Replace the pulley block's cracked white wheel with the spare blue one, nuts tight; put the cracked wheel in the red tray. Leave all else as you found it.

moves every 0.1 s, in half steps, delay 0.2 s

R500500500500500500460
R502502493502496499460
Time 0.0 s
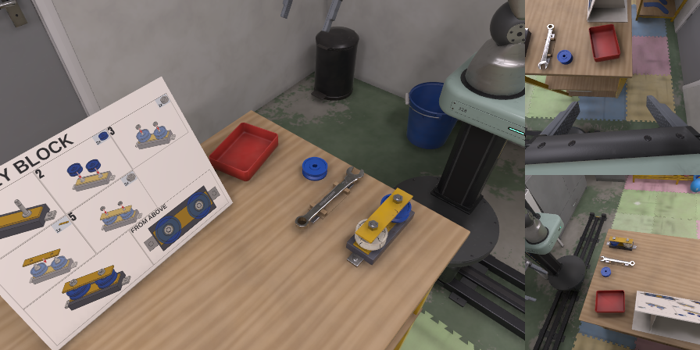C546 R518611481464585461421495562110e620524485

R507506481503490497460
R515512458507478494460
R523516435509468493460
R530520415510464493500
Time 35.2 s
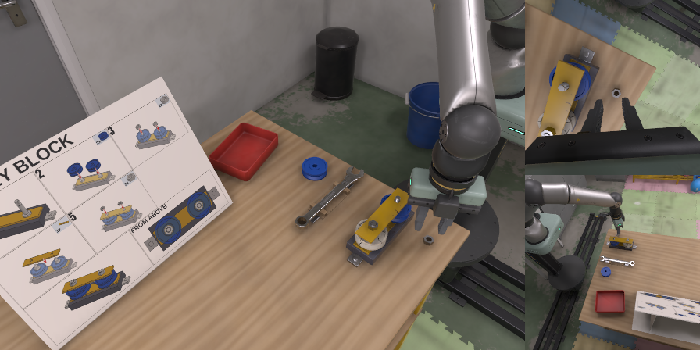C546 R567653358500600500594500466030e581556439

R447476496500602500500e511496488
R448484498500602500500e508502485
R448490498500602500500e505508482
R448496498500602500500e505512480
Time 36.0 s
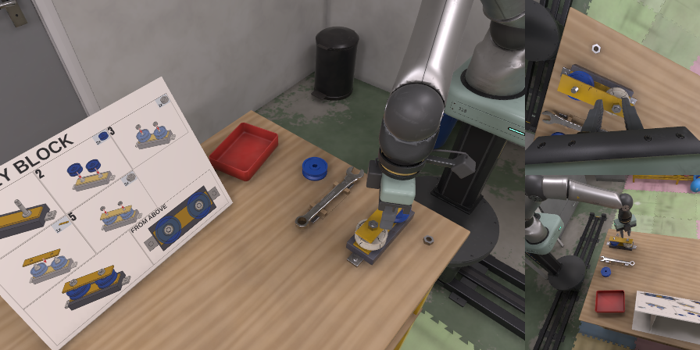C546 R545644358501600500466500406030e586556433

R494516500500524500500
R498516501
R500514500
R500512500
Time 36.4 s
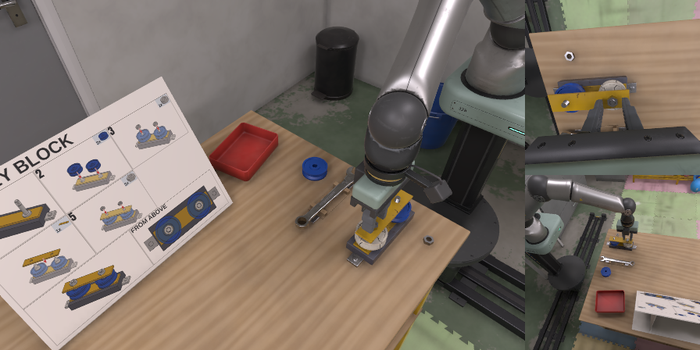C546 R541647357501600500431501428030e585558430

R500508500
R500504500500500500470
R500502500
hold
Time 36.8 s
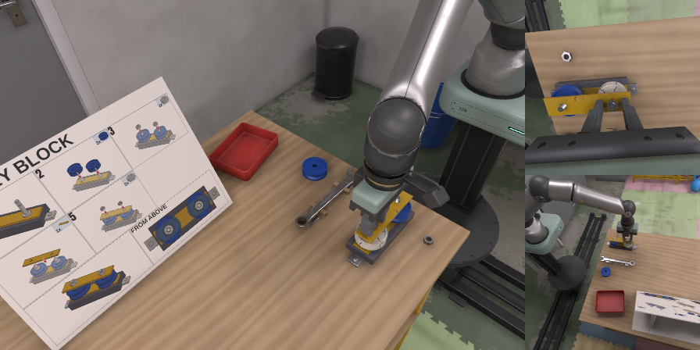C546 R541649357500600500431501428030e585559429

hold
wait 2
R500502500498456501500
R500502500498410501500
R500502500500392500500
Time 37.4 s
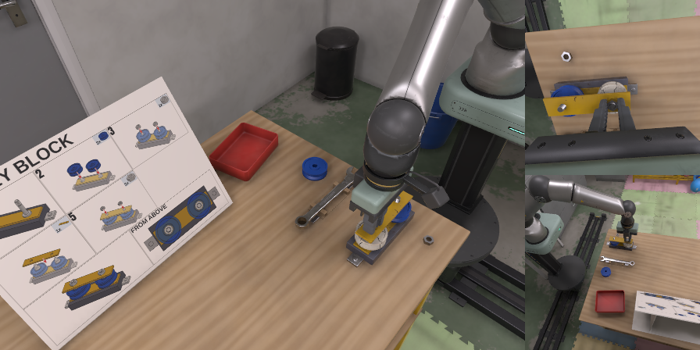C546 R541650357500600500433500425016e585559429

R500502500500390500500e474514520
R500502500500390500500
R500502500500392500500
R501502502500394500500
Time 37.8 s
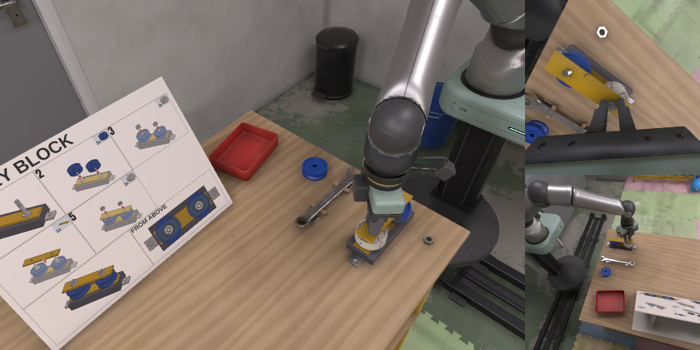C546 R541650357500600500508500400016e581560433

R501502502500394500500e476518517
R501502502502394499500
R501502502502394499500
R501502502500396500500
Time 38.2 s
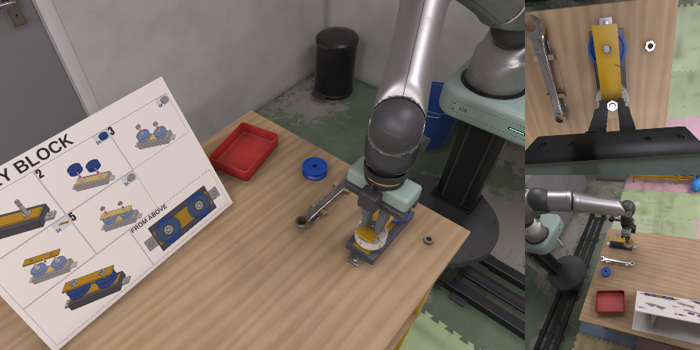C546 R541650357500600500578500438016e576564436

R501502502500396500500e477520515
R501502502500394500500
R501502502500394500500
R501502502500394500500e482520511
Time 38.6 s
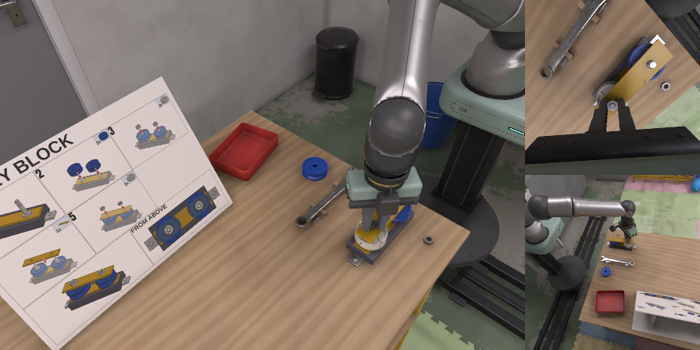C546 R541649357500600500599500513016e572567439

R501502502500394500500
R501502502500394500500e482522511
R499502502500394500500
R498502501500394500500
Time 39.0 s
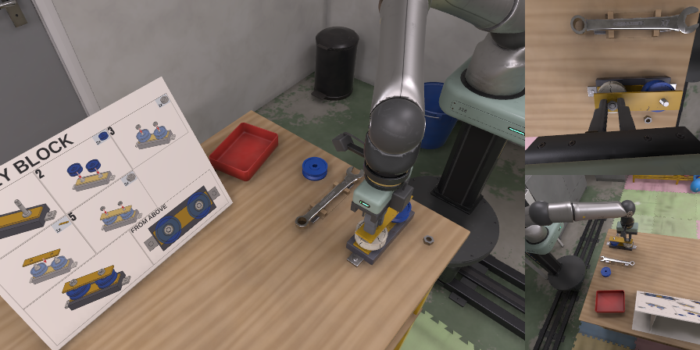C546 R541649357500600500558500581016e568572442

R498502501500396500500e484524509
R498502501500396500500
R498502501500402500500
R500502500500438500500
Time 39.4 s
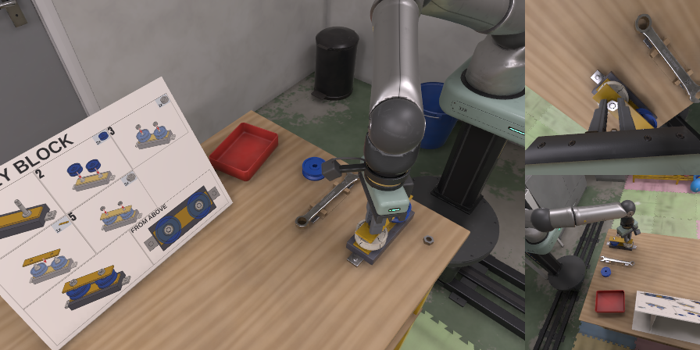C546 R541649357501600500481500598016e565576443

hold
hold
hold
R498502501500500500510
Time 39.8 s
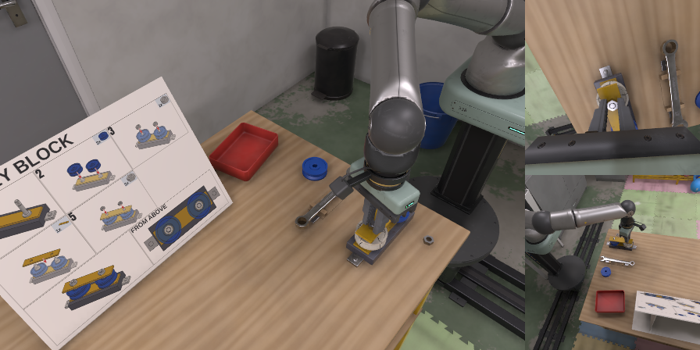C546 R541649357500600500446500584016e564578444

hold
hold
hold
R500498500500526500500e501500502
R500498500500572500500
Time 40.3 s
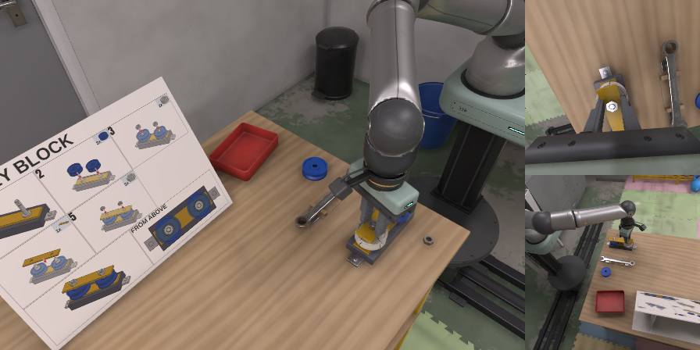C546 R541650358500600500446500584026e563579444

R500500500501604502500
R502500499500612500500e513478494
R502500499500612500500
R500500500500612500500
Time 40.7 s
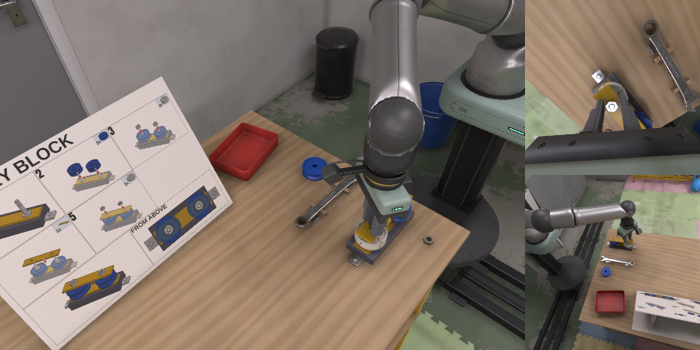C546 R541650358500600500490500600026e565576443

R500498500500612500500e514482492
R500500500500612500500
R498500501500612500500
R500500500500612500500
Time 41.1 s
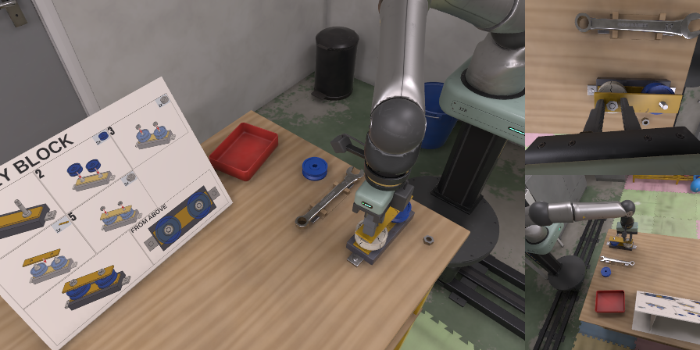C546 R541649358500600500569500572026e568572442

R500500500500612500500e516484489
R500500500500614500500
R500500500500612500500
R500500500500612500500
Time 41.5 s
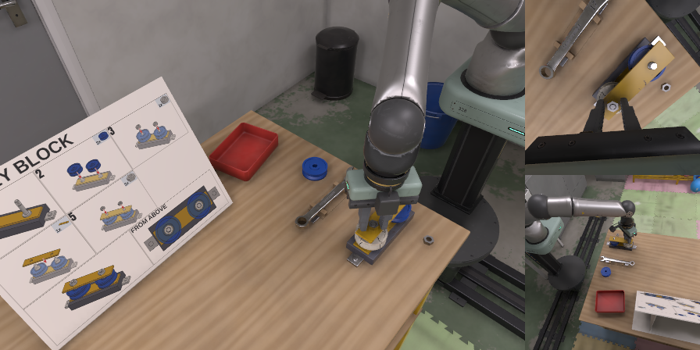C546 R541650357500600500600500494026e572567439

R500500500500612500500e519486486
R500500500500612500500
R500498500500614500500
R502498499500612500500
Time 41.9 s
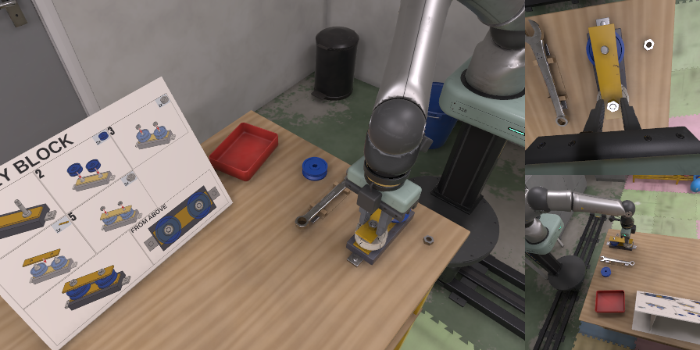C546 R541650358500600500560500420026e577563436

R500500500500610500500e519488486
R500502500500612500500
R500500500500614500500
R502498499500612500500
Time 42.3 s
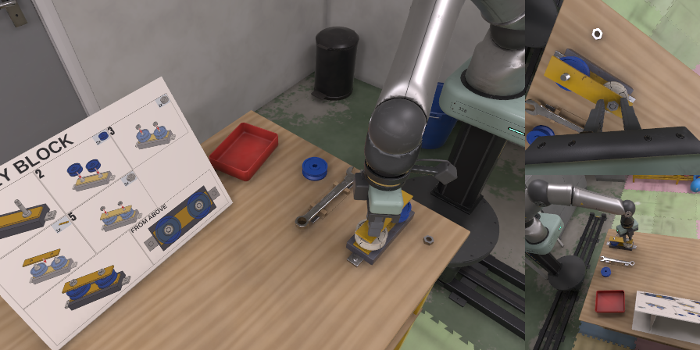C546 R541649357500600500478500402026e582560432

R500500500500612500500e519492486
R498502501500612500500
R498500501500588500500
R502498499500546500500
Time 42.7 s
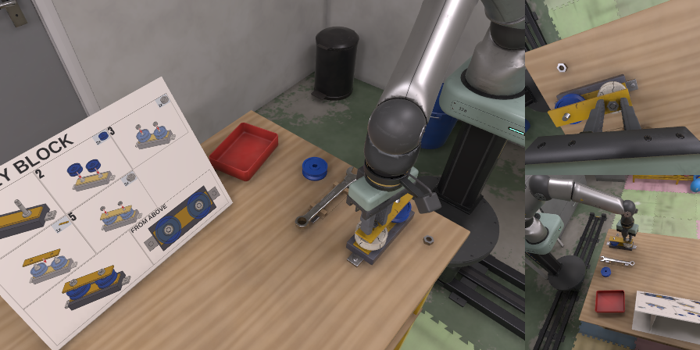C546 R541650357500600500411500454026e587558428

R500500500500516500487
hold
hold
hold
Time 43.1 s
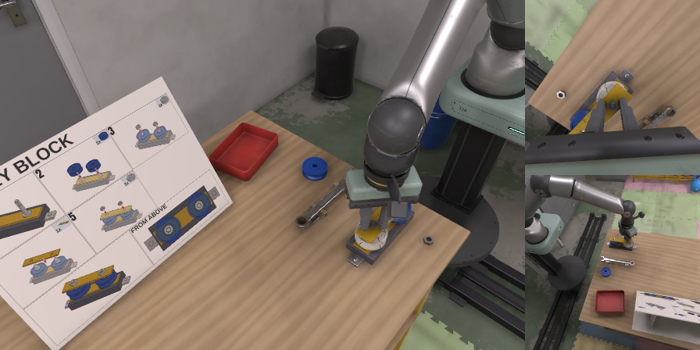C546 R541649358501600500400501495017e589557426

R500500500501474502500
R500500500501428502500
R500500500500396500500e477508521
R500500500499388498500
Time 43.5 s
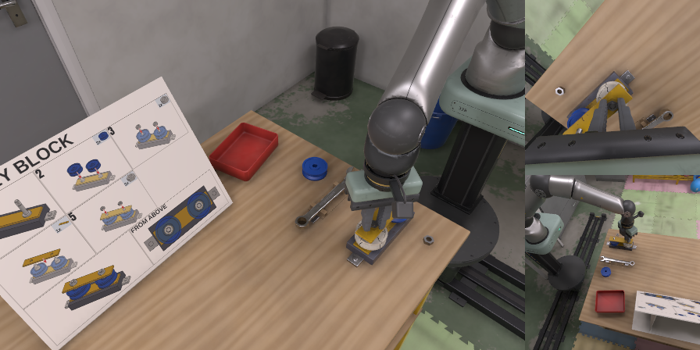C546 R541649358500600500402500480017e589557426

R500500500499388498500
R500500500500386500500
R500500500500386500500e474512520
R500500500500388500500
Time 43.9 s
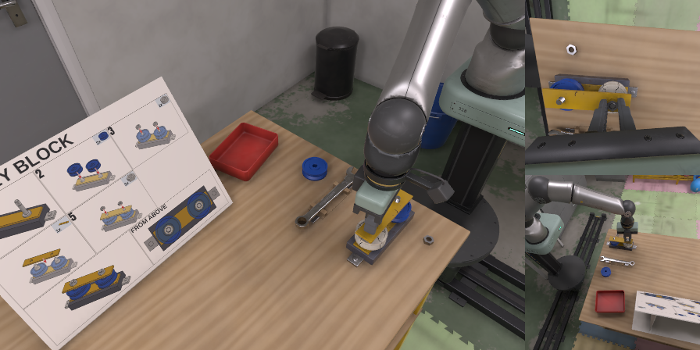C546 R541649357500600500451500413017e584559430

R500500500500388500500
R500500500500386500500
R501500502500386500500e474518518
R501500502500388500500
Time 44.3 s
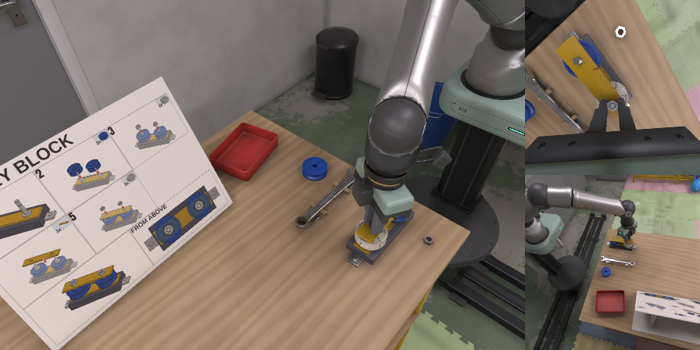C546 R541649357500600500536500407017e579561434

R501500502500388500500
R501500502502388499500
R501500502502386499500e477522513
R501500502500388500500
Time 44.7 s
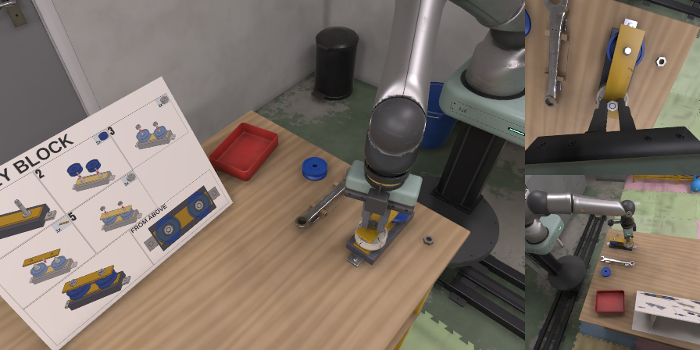C546 R541649357500600500595500468017e575565438

R501500502500388500500
R501500502500386500500e480522512
R501500502500386500500
R501500502500388500500
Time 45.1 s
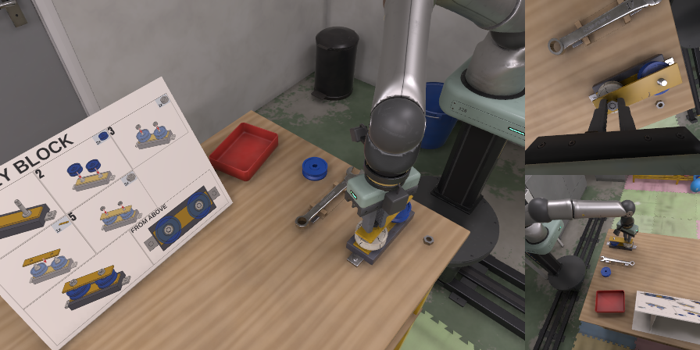C546 R541649357500600500586500551016e570569441

R500500500500388500500e482526509
R500500500500386500500
R500500500500386500500
R500500500500388500500e486524508
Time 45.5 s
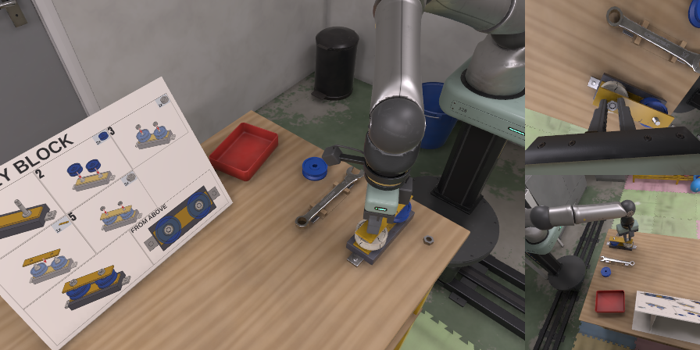C546 R541649357500600500516500599016e566575443

R500500500500414500500
R500500500500458500500
hold
hold
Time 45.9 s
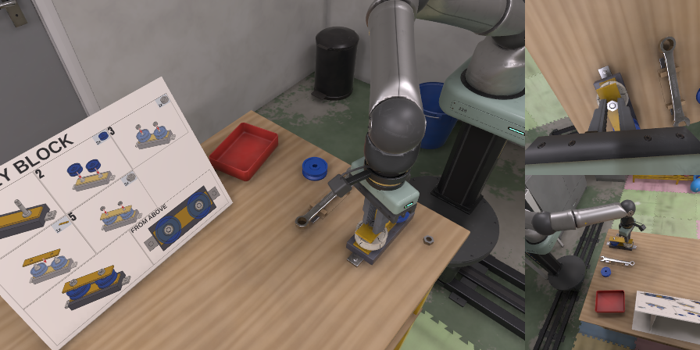C546 R541649357500600500447500585017e563579444

R500500500500500500510
hold
R500502500500508500500
R500502500500550500500
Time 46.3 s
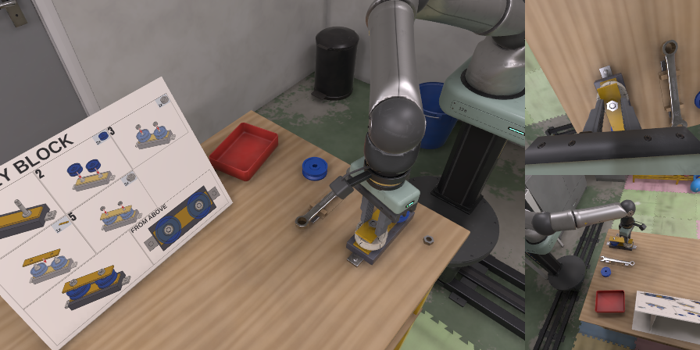C546 R541649357500600500446500584027e563579444

R500500500500592500500
R500498500500608500500e513480494
R500500500500612500500
R500500500500612500500
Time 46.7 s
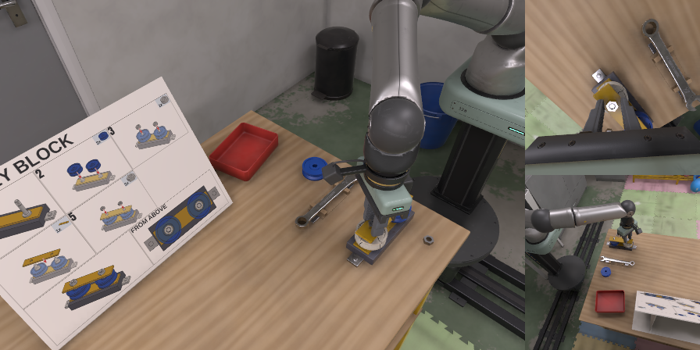C546 R541649358500600500490500600027e565577444

R502498499500612500500e514480492
R500500500500612500500
R500500500500612500500
R500498500500614500500e517480487
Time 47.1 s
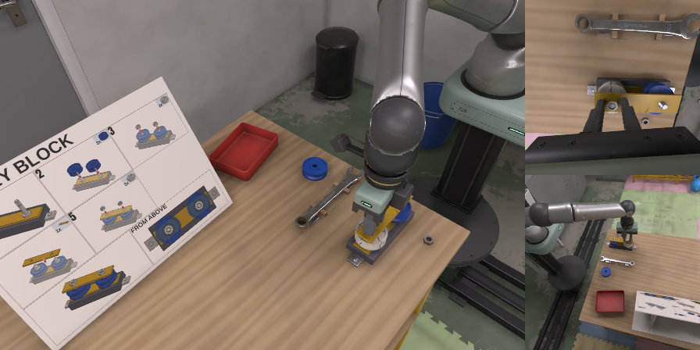C546 R541649358500600500569500572027e568572442

R500500500500612500500
R500500500502612499500
R500498500500612500500e519482486
R500500500500612500500
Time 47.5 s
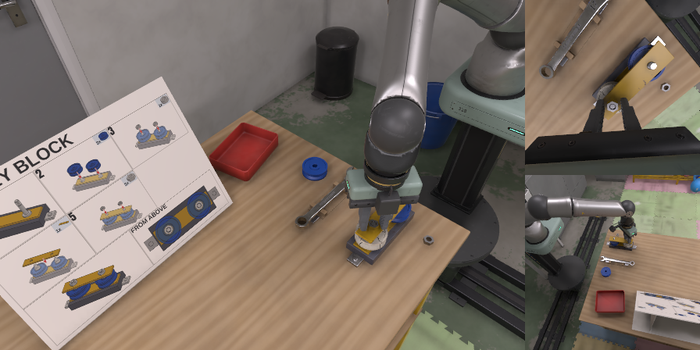C546 R541649358500600500600500494027e572568440

R500500500500614500500
R501500498500612500500e519484486
R500500500500612500500
R499500502500612500500
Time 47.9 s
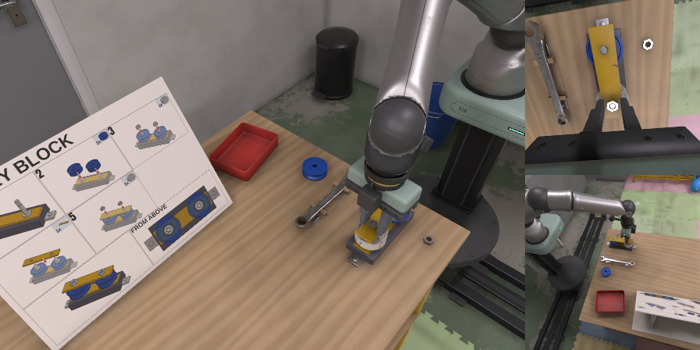C546 R541649357500600500559500419027e577563436

R500500500500610500500
R500500500500612500500e519490486
R500500500500612500500
R500500500500612500500
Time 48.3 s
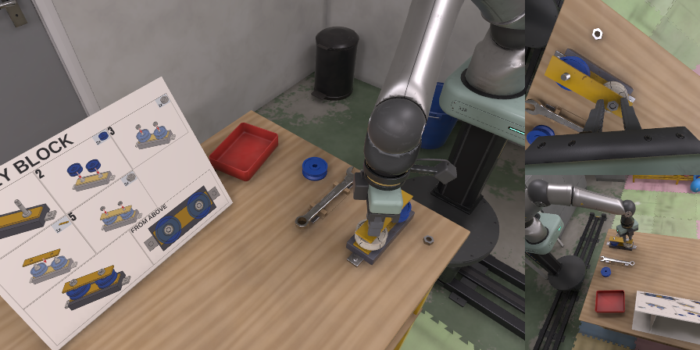C546 R541649358500600500477500403027e582560432

R502498499500612500500
R500500500500612500500e521492486
R500500500501604502500
R498500501501568502500
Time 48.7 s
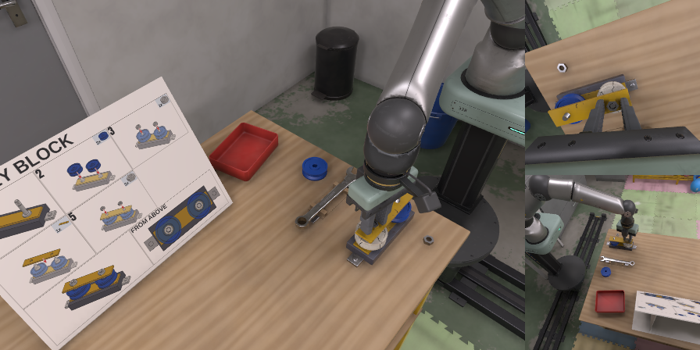C546 R541649357500600500411500454027e586558428

R500500500500528500487
R500500500500508500500
R500500500
hold
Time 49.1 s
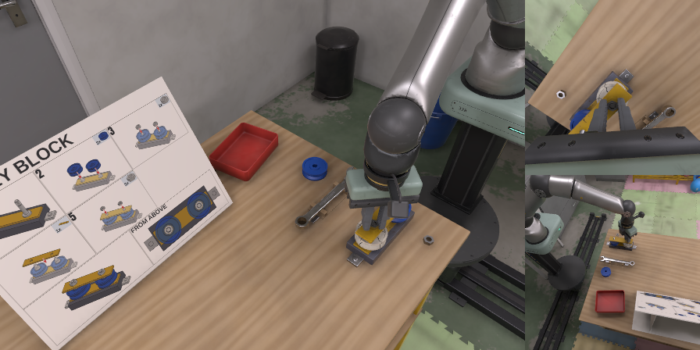C546 R541649358500600500400500495017e589557426

R500500500500492500496
R500500500500452500500
R500500500500408500500
R500500500500390500500e473510522
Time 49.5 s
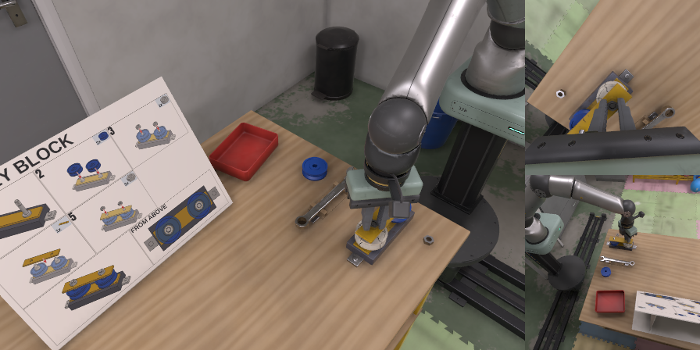C546 R541649358500600500401500488016e589557426

R500500500499388498500
R500500500499386498500
R500500500500386500500
R500500500500388500500
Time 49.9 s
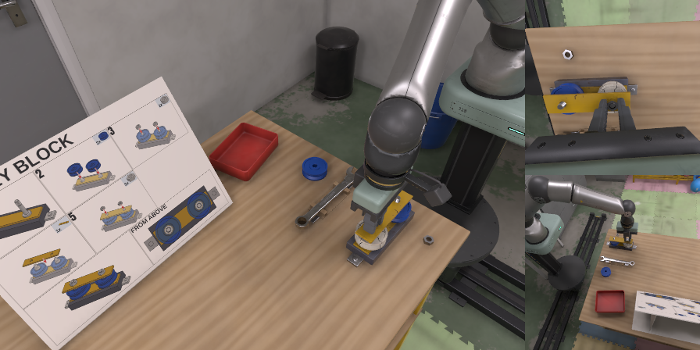C546 R541649357500600500442500418016e585559430

R500500500500388500500e474514520
R500500500500386500500
R501500502500386500500
R501500502500388500500
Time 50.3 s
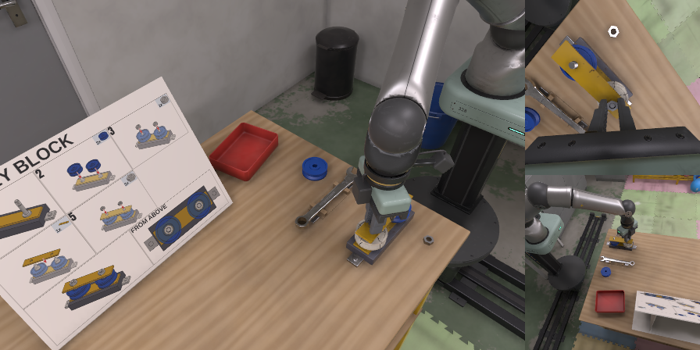C546 R541649357500600500526500403016e580561434

R501500502500388500500e475520515
R501500502502388499500
R501500502502388499500
R501500502500386500500e477520515
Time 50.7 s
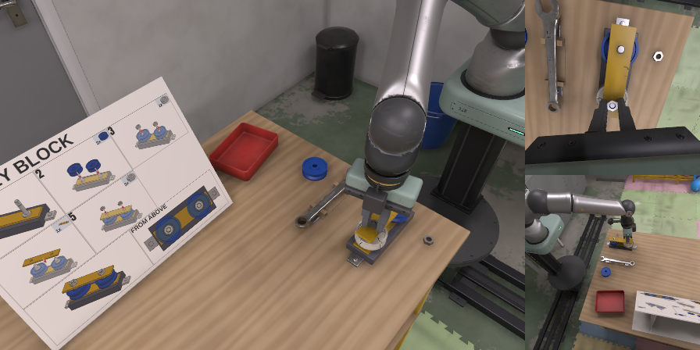C546 R541649357500600500590500457016e575565438

R501500502500386500500
R501500502500388500500
R501500502500388500500e480524512
R501500502500386500500
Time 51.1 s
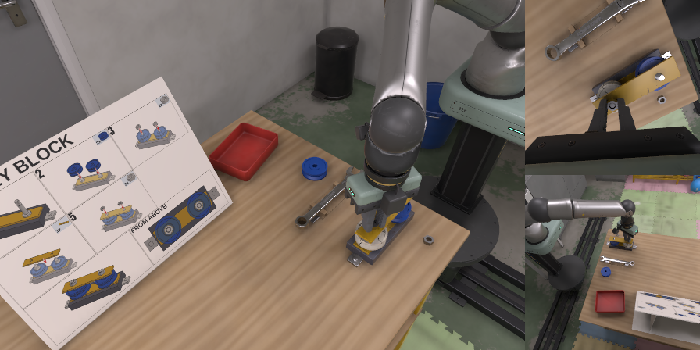C546 R541649357500600500591500542016e570569441

R501500502500388500500
R500500500500388500500
R500500500500386500500e482526509
R498500501500386500500
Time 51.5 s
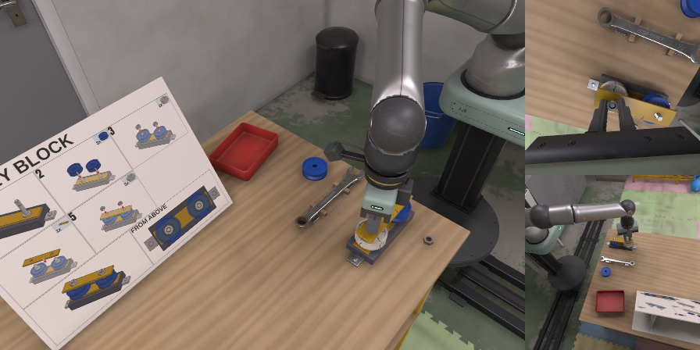C546 R541649357500600500526500596016e567574443

R498500501500396500500
R500500500500436500500
hold
hold
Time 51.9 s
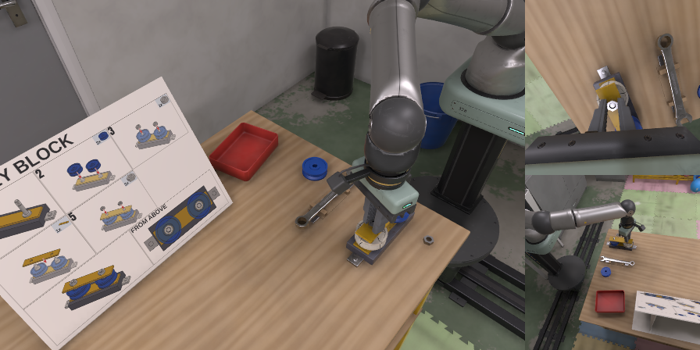C546 R541649357500600500450500586016e564578444

R500500500500500500500
hold
R500500500500500500510
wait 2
R500500500
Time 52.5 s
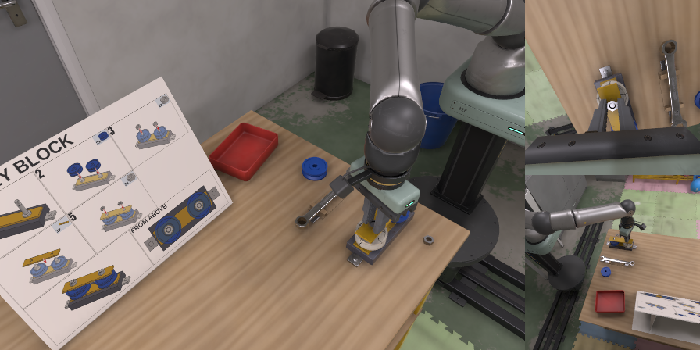C546 R541649357500600500446500584023e563579444

R500500500500508500500
R500500500500548500500e502496501
R500500500500590500500
R500500500500608500500
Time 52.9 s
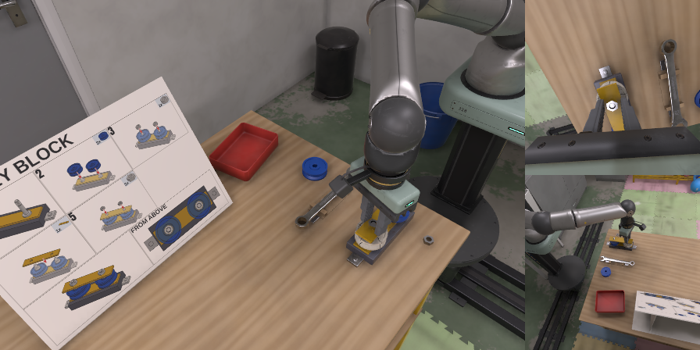C546 R541649358500600500448500586026e563579444

R500500500500612500500e514478492
R500500500500612500500
R500500500500612500500
R502498499500612500500e514480490
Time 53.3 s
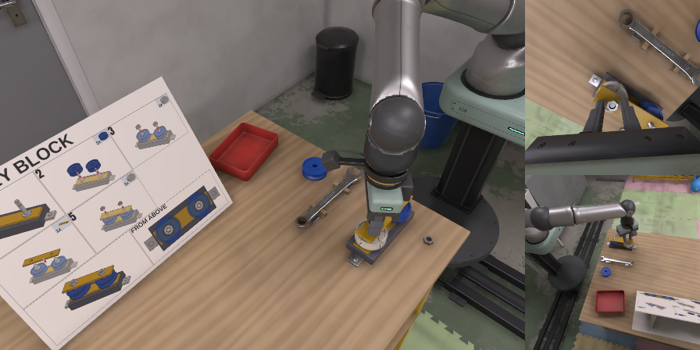C546 R541649358500600500522500597026e566575443

R500500500500612500500
R498502501500612500500
R500500500500614500500e520482488
R502498499500612500500
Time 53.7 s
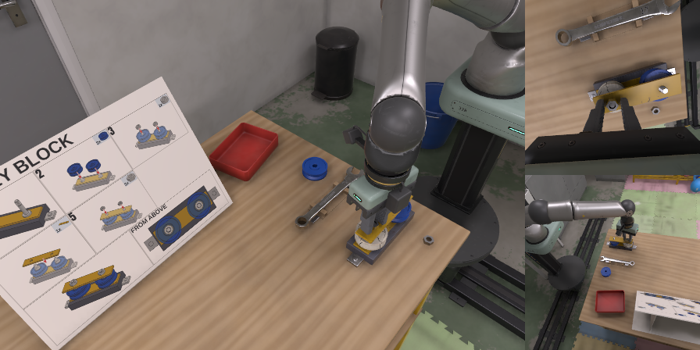C546 R541649358500600500589500546026e569570441

R500498500500612500500
R500500500500612500500e517484487
R500500500500612500500
R500500500499612498500
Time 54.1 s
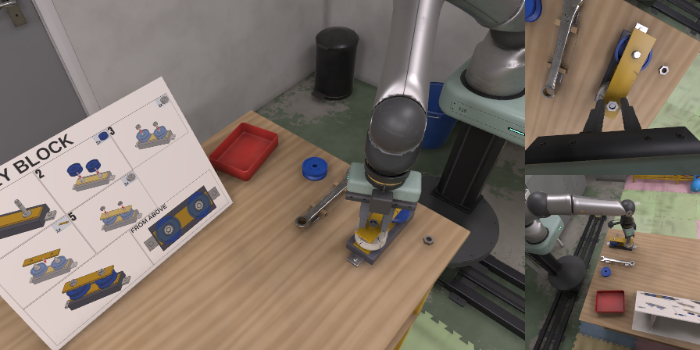C546 R541649358500600500593500462026e574565438

R502500499500612500500
R498500501500612500500e519486486
R500500500500612500500
R500500500500612500500
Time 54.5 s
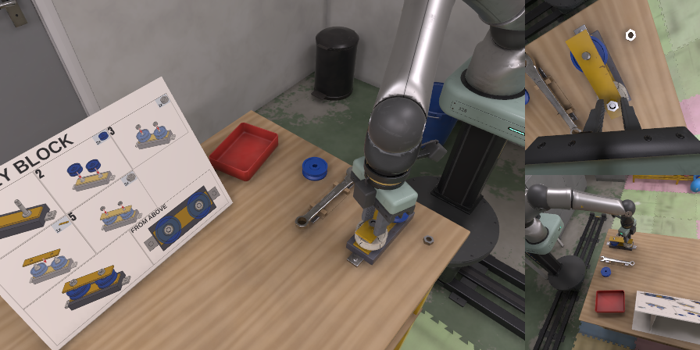C546 R541649358500600500531500405026e579562434

R502500499500612500500
R500500500500612500500e519492486
R500500500500612500500
R500500500500612500500
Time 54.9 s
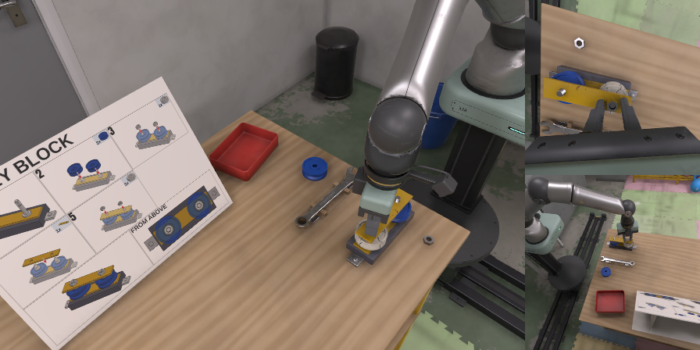C546 R541649357500600500447500415026e584559431

R500498500500604500500
R498500501500568500500
R498500501501528502487
R500500500501508502500
